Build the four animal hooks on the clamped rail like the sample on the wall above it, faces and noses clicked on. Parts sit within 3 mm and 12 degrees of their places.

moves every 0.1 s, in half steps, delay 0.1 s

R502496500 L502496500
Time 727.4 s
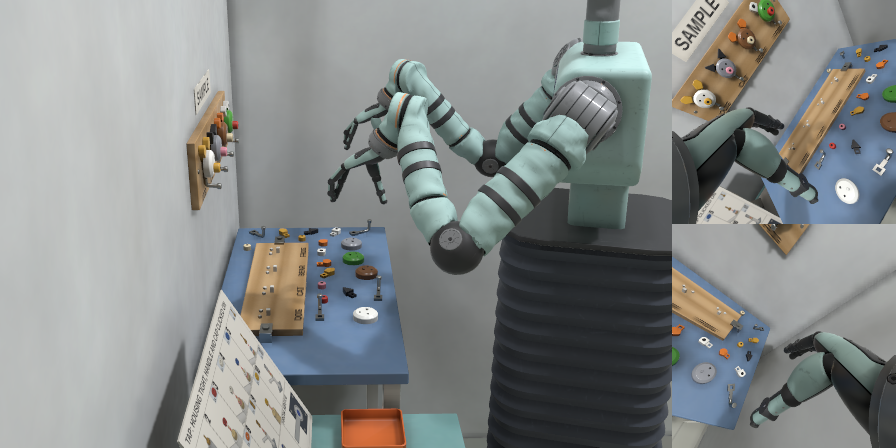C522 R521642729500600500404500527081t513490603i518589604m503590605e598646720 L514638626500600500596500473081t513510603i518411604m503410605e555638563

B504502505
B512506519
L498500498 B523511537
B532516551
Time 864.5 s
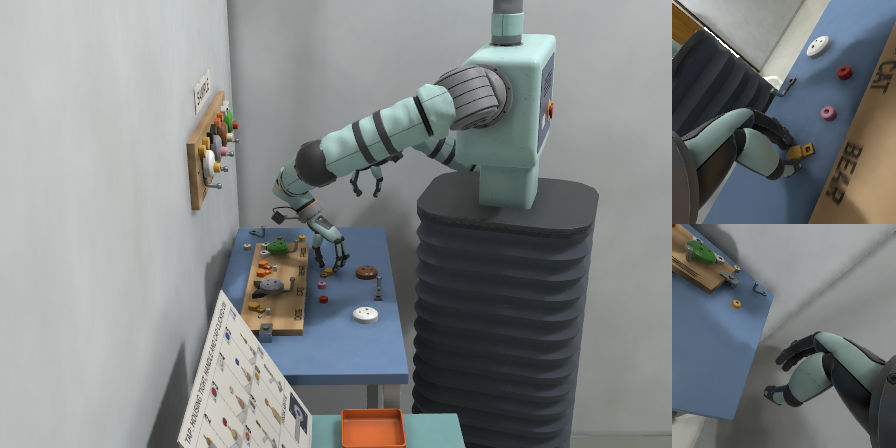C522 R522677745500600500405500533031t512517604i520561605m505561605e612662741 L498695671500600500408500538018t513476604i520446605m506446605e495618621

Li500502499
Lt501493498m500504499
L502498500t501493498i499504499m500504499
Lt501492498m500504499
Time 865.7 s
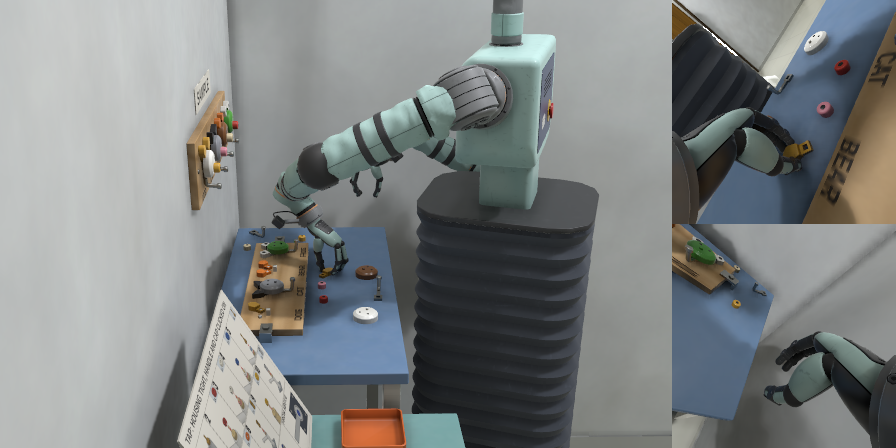C522 R522677745500600500405500533031t512517604i520561605m505561605e612662741 L498697671499600501408499538016t511477606i519449604m505449604e496620622

hold
Lt501497498
Lt501496498
Lt501494497
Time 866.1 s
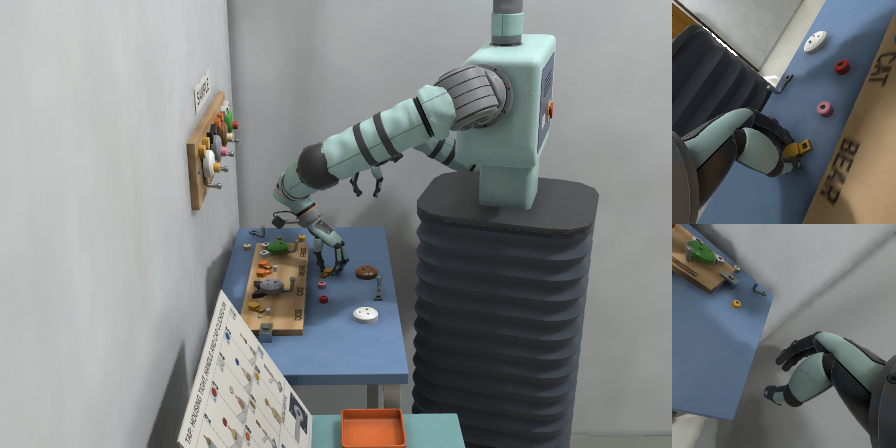C522 R522677745500600500405500533031t512517604i520561605m505561605e612662741 L498697671499600501408499538016t512476605i519448604m505448604e496620622

Lt501493497
Lt502491498
L502494498t501493500
L502480498
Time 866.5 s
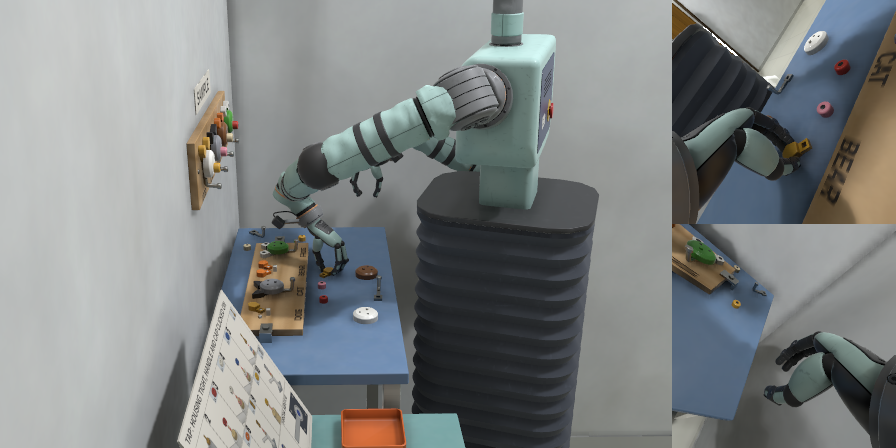C522 R522677745500600500405500533031t512517604i520561605m505561605e612662741 L498697671499600501408499538015t513475604i520447605m505448605e496620622

L502460498500498500500
L496434491500484500500
L492418481500466500500e476444450
L483438469500444498500
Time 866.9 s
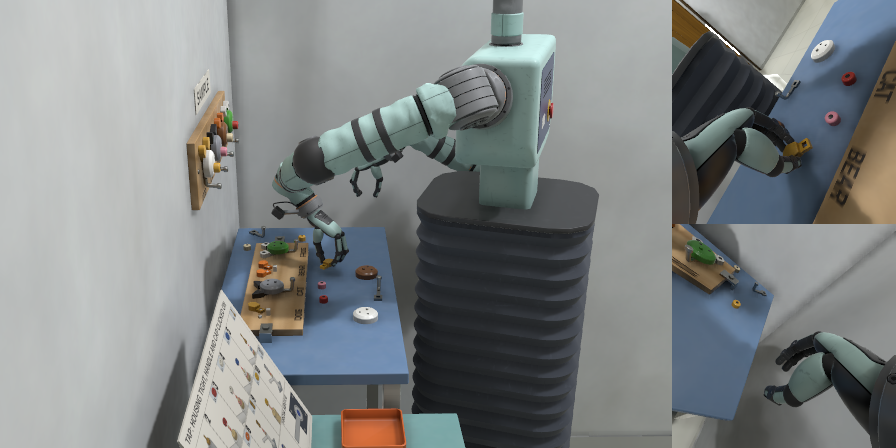C522 R522677745500600500405500533031t512517604i520561605m505561605e612662741 L498689671499600501406499534015t513475605i520447605m505448605e493615618

L478470460501424496500
L474490454501414496500
L474496454502414498500
L476498454502416498500
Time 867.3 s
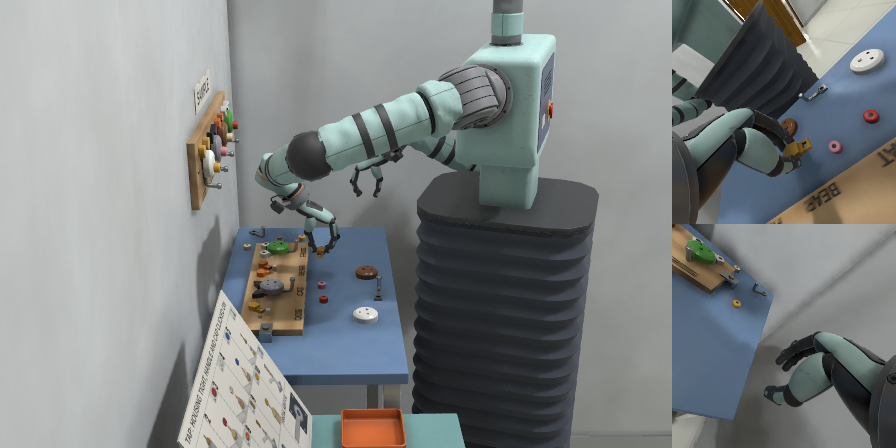C522 R522677745500600500405500533031t512517604i520561605m505561605e612662741 L493681663500600501402500482015t513475605i520447605m505448605e493608599

L477498456502416500500e531486412
L475498456502414500500e534480416
L475498456502414500500
L477498456502416500500
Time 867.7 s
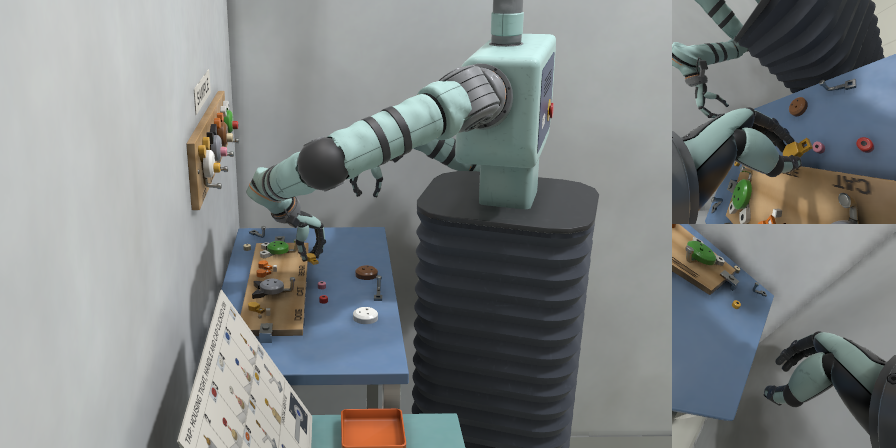C522 R522677745500600500405500533031t512517604i520561605m505561605e612662741 L487681653500600501433501426015t513475605i520447605m505448605e500605580

L476498454502416500500
L472498451502416500500
L466498444502416502500e530454455
L461498430502420502500
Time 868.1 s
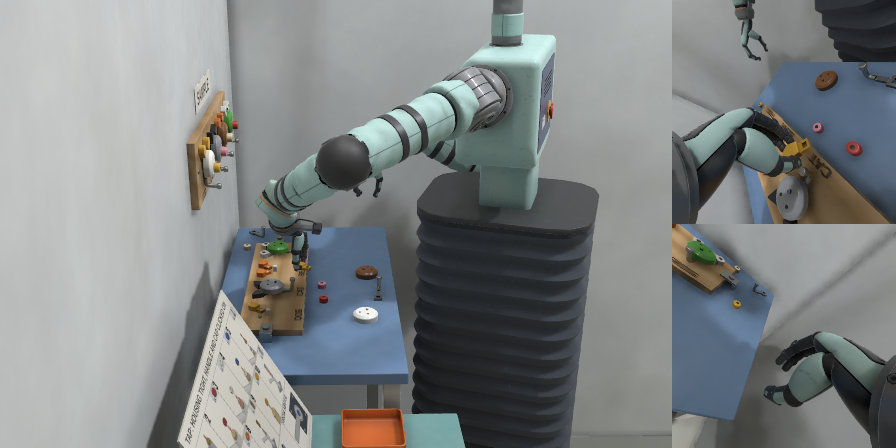C522 R522677745500600500405500533031t512517604i520561605m505561605e612662741 L481681643500600502491502400015t513475605i520447605m505448605e508600566

L453498420502422502500
L450498412502428502500
L447500409505434503500
L445512407503438504500
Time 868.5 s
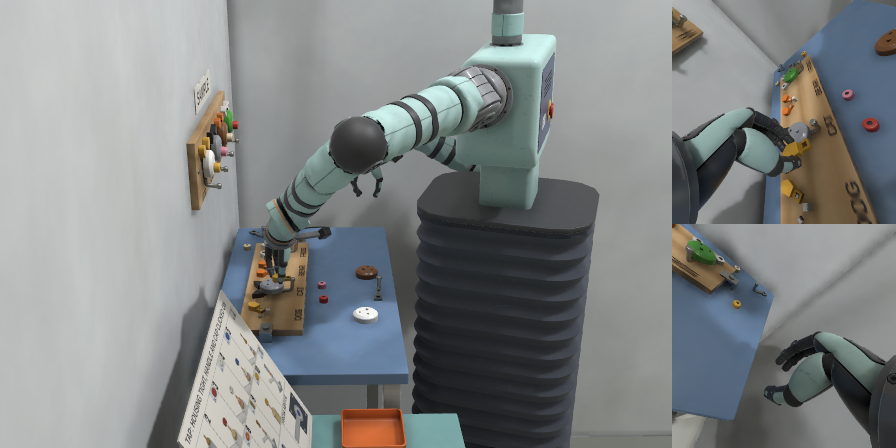C522 R522677745500600500405500533031t512517604i520561605m505561605e612662741 L471681626498600504548504413015t513475605i520447605m505448605e514591558

L450524414501444504500
L466534442498462502500
L484534471498482502500
L494520491
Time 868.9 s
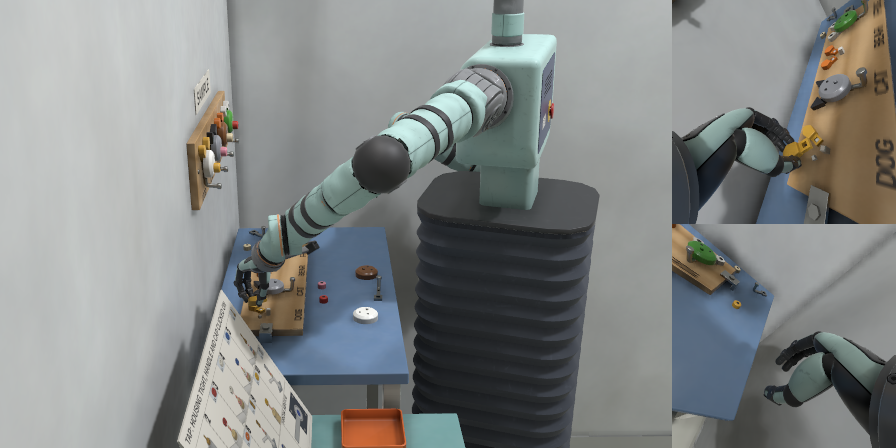C522 R522677745500600500405500533031t512517604i520561605m505561605e612662741 L461686609496600505578506438015t513475605i520447605m505448605e522598553

hold
hold
hold
L500504502498504498500
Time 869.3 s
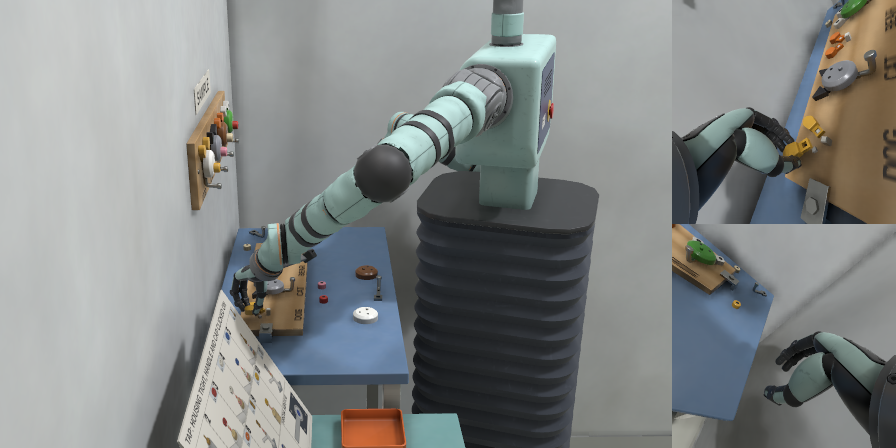C522 R522677745500600500405500533031t512517604i520561605m505561605e612662741 L459689607495600504579507440015t513475605i520447605m505448605e523601553

L498506502498508498500
L498506502498506500500
L500506502
L502508502
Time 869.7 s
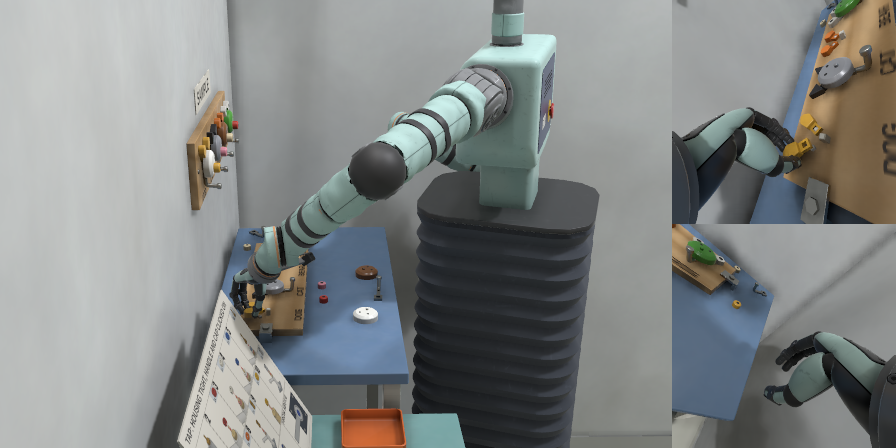C522 R522677745500600500405500533031t512517604i520561605m505561605e612662741 L459691607495600503577505437015t513475605i520447605m505448605e521601555

L504508501
L504506501
L502502500
L500500500
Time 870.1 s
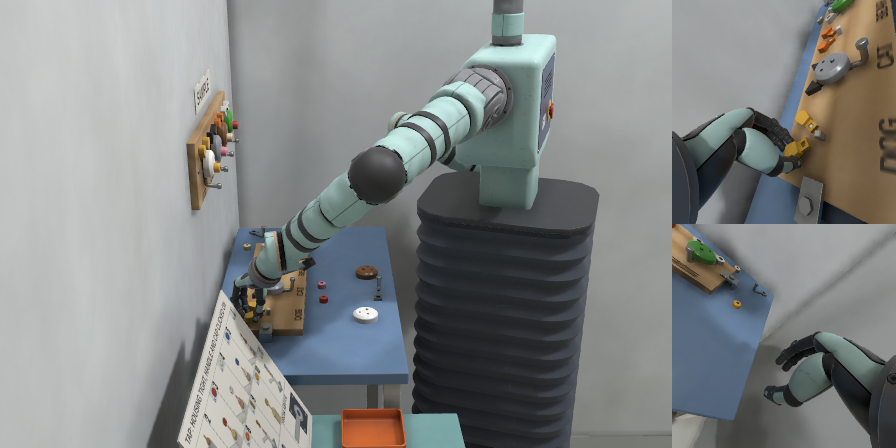C522 R522677745500600500405500533031t512517604i520561605m505561605e612662741 L459693608495600503577505437015t513475605i520447605m505447605e520603555

hold
hold
L502484500
L502472502
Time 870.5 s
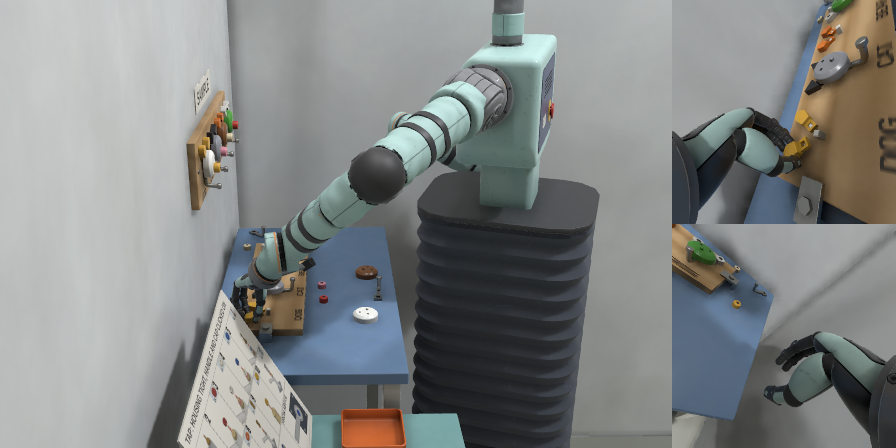C522 R522677745500600500405500533031t512517604i520561605m505561605e612662741 L459693608495600503577505437015t513475605i520447605m505448605e520603555

L500478502
hold
hold
hold
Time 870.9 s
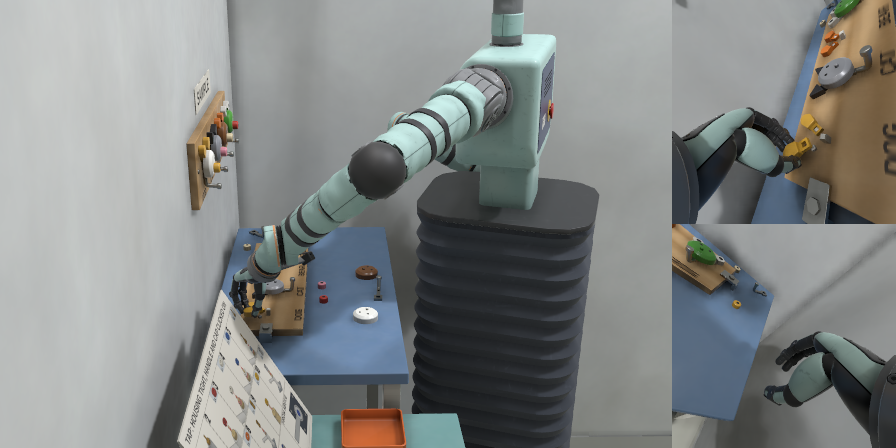C522 R522677745500600500405500533031t512517604i520561605m505561605e612662741 L459690607495600503577505437015t513475605i520447605m505448605e521600554

hold
hold
L503494504
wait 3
L505500503496500501500
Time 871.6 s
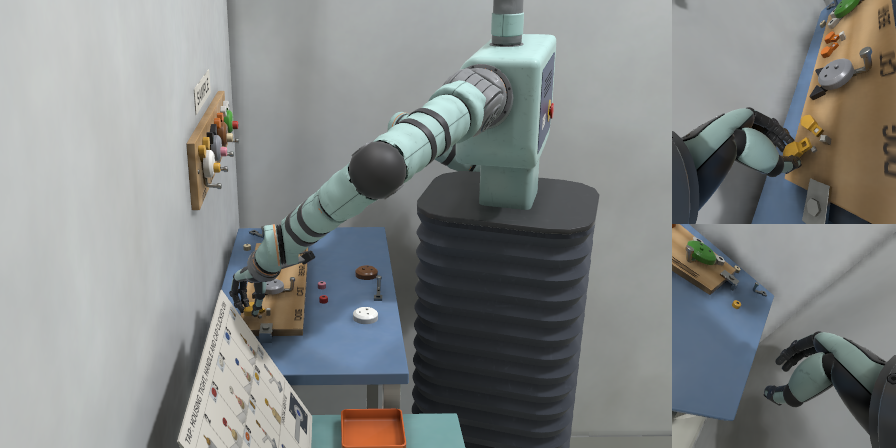C522 R522677745500600500405500533031t512517604i520561605m505561605e612662741 L459690608495600503577505437015t513475605i520447605m505448605e521600554

L504504501493498504500
L502504500493498504500
L502502502
L502504502500500502500
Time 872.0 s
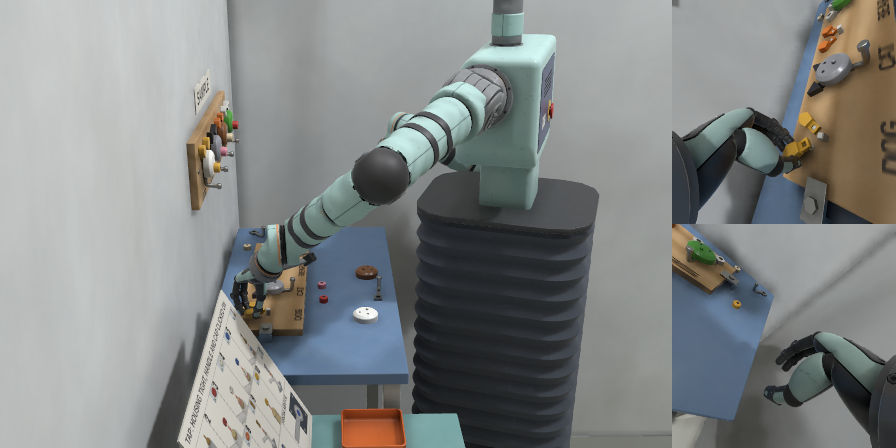C522 R522677745500600500405500533031t512517604i520561605m505561605e612662741 L459691608494600498578504437015t513475605i520447605m505448605e522603554

L502508502
L502508502
hold
L502500502
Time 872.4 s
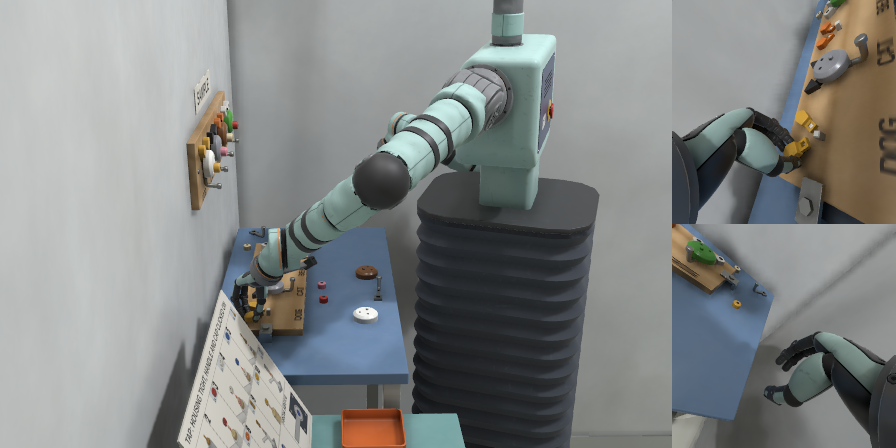C522 R522677745500600500405500533031t512517604i520561605m505561605e612662741 L459693608493600499578505437015t512475605i520447605m505447605e522605555

hold
hold
L500496500500498500500t500500499i500502499m500502499
Lt500499500i500501500m500501500
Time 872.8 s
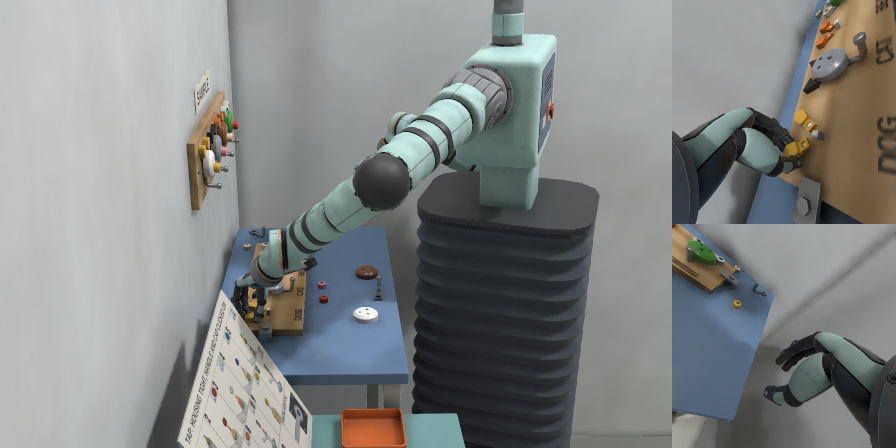C522 R522677745500600500405500533031t512517604i520561605m505561605e612662741 L459693608493600499578505437015t513475605i520447605m505447605e522605555

Lt499500500i500499500m500499500
L502496502500502500500t499500500i500498500m500498500
Lt500501500i500497500m500497500
L500492500t500502500i500497500m500497500
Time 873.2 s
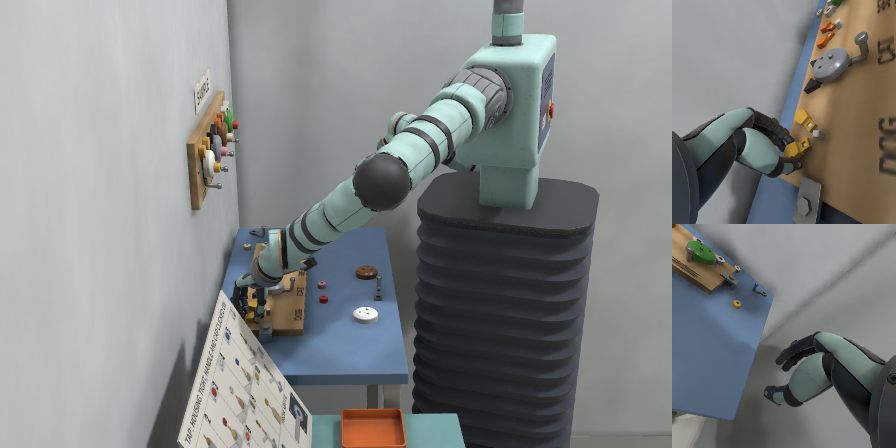C522 R522677745500600500405500533031t512517604i520561605m505561605e612662741 L459693608494600499578504437018t512477605i520446605m505447605e522605555

L502480500t500506499i500494500m500494500
L507466505500498500500t500507500i500493501m500493501
L521448524500490498500i500495501
L539440549500480498500m500497500
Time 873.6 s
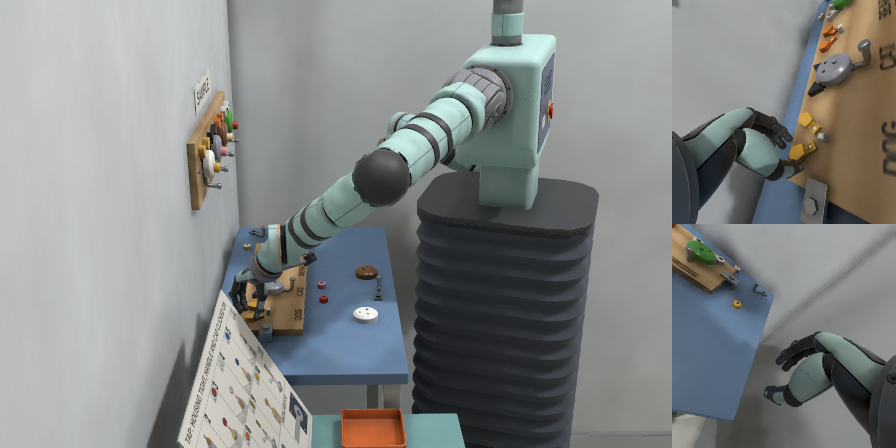C522 R522677745500600500405500533031t512517604i520561605m505561605e612662741 L459690608494600499578504438029t512482605i520440605m505441605e523602554

L555454572500470498500
L567476589502462498500
L572490594502460498500
L572496596502458498500
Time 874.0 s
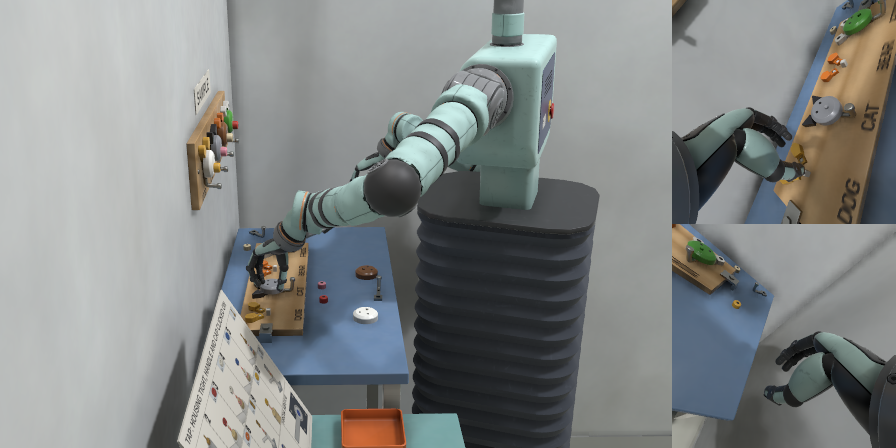C522 R522677745500600500405500533031t512517604i520561605m505561605e612662741 L471681622496600498590503455034t512484605i520438606m505438605e527609553

L570498596502458498500
L572502594502460498500e507614586
L569518588502464498500e519608594
L558532576502468498500e531596592
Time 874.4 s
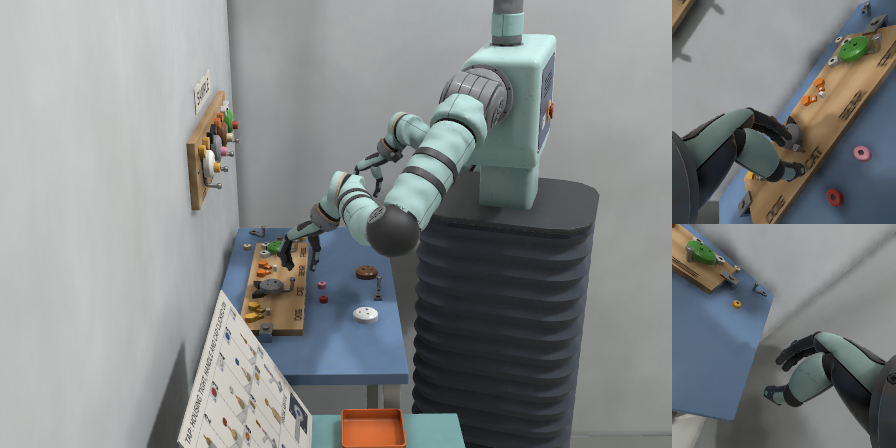C522 R522677745500600500405500533031t512517604i520561605m505561605e612662741 L486681643499600500599501486034t512484605i520438606m505438605e528633567

L538536547500480500500
L518532519500494500500
L507520505
L502506500500500500500
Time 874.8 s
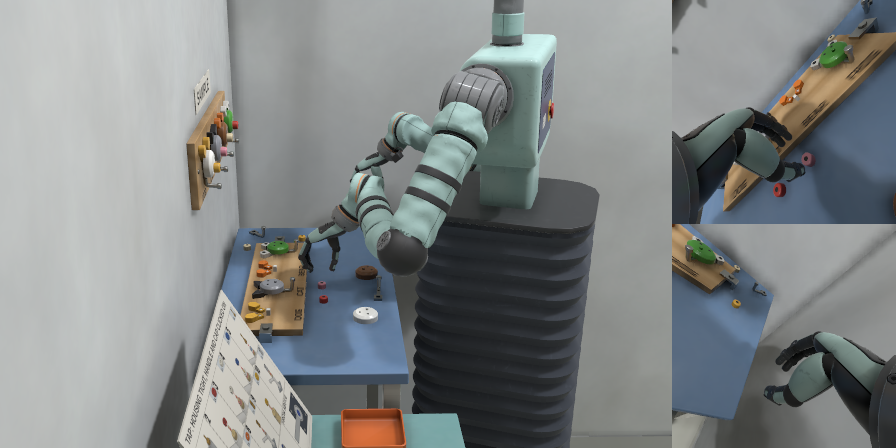C522 R522677745500600500405500533031t512517604i520561605m505561605e612662741 L494689654499600500600501501034t512484605i520438606m505438605e533647580

hold
hold
L502516500t500495500i500503500m500502501
L502532500t500489500i500509500m500508501
